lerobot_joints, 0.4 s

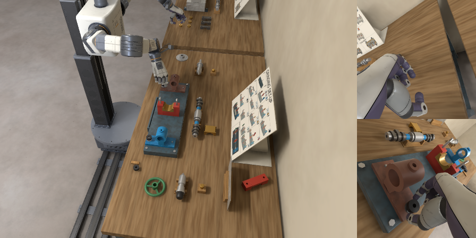R joints 116 35 -131 132 -109 90 -27, 425 -220 69, 0 0 -100, 52 -86 0, 18, tips 14 23 125, 17 67 126, 7 45 69, -10 42 61, -21 41 56. L joints 120 85 -119 138 57 -78 76, 430 343 131, 0 -1 -100, -94 -34 0, 19, tips 17 -23 107, 17 -71 108, 6 -43 75, -10 -40 66, -21 -39 59. Torso joints 638. Base. Camera 690 -1462 1145, -10 67 -74, 99 14 0
{"right_j1.pos": 116.3, "right_j2.pos": 35.4, "right_j3.pos": -130.7, "right_j4.pos": 132.0, "right_j5.pos": -108.5, "right_j6.pos": 90.4, "right_j7.pos": -26.9, "right_grip.pos": 19, "right_thumb_x.pos": 14.2, "right_thumb_y.pos": 23.3, "right_thumb_z.pos": 125.1, "right_index_x.pos": 16.9, "right_index_y.pos": 67.4, "right_index_z.pos": 125.8, "right_middle_x.pos": 6.6, "right_middle_y.pos": 44.8, "right_middle_z.pos": 69.5, "right_ring_x.pos": -10.1, "right_ring_y.pos": 41.7, "right_ring_z.pos": 61.4, "right_little_x.pos": -21.4, "right_little_y.pos": 40.8, "right_little_z.pos": 55.8, "left_j1.pos": 120.0, "left_j2.pos": 85.2, "left_j3.pos": -119.2, "left_j4.pos": 137.9, "left_j5.pos": 56.7, "left_j6.pos": -78.1, "left_j7.pos": 76.4, "left_grip.pos": 20, "left_thumb_x.pos": 17.0, "left_thumb_y.pos": -22.9, "left_thumb_z.pos": 106.7, "left_index_x.pos": 16.9, "left_index_y.pos": -70.6, "left_index_z.pos": 107.9, "left_middle_x.pos": 6.3, "left_middle_y.pos": -43.4, "left_middle_z.pos": 74.6, "left_ring_x.pos": -9.8, "left_ring_y.pos": -40.3, "left_ring_z.pos": 65.7, "left_little_x.pos": -20.9, "left_little_y.pos": -39.3, "left_little_z.pos": 59.1, "t1.pos": 637.9, "forward.pos": 0.0, "left.pos": 0.0, "turn_left.pos": 0.0}

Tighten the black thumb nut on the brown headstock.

{"right_j1.pos": 116.3, "right_j2.pos": 35.4, "right_j3.pos": -130.7, "right_j4.pos": 132.0, "right_j5.pos": -108.5, "right_j6.pos": 90.4, "right_j7.pos": -26.9, "right_grip.pos": 3, "right_thumb_x.pos": 1.5, "right_thumb_y.pos": 34.2, "right_thumb_z.pos": 124.3, "right_index_x.pos": 29.2, "right_index_y.pos": 55.8, "right_index_z.pos": 124.9, "right_middle_x.pos": 6.6, "right_middle_y.pos": 44.7, "right_middle_z.pos": 68.6, "right_ring_x.pos": -10.2, "right_ring_y.pos": 41.7, "right_ring_z.pos": 61.5, "right_little_x.pos": -21.1, "right_little_y.pos": 40.8, "right_little_z.pos": 55.8, "left_j1.pos": 120.0, "left_j2.pos": 85.1, "left_j3.pos": -119.2, "left_j4.pos": 137.9, "left_j5.pos": 56.7, "left_j6.pos": -78.1, "left_j7.pos": 76.5, "left_grip.pos": 20, "left_thumb_x.pos": 16.9, "left_thumb_y.pos": -22.9, "left_thumb_z.pos": 106.9, "left_index_x.pos": 16.7, "left_index_y.pos": -70.7, "left_index_z.pos": 108.0, "left_middle_x.pos": 6.3, "left_middle_y.pos": -43.5, "left_middle_z.pos": 73.8, "left_ring_x.pos": -9.9, "left_ring_y.pos": -40.1, "left_ring_z.pos": 65.5, "left_little_x.pos": -20.6, "left_little_y.pos": -39.3, "left_little_z.pos": 59.1, "t1.pos": 637.9, "forward.pos": 0.0, "left.pos": 0.0, "turn_left.pos": 0.0}
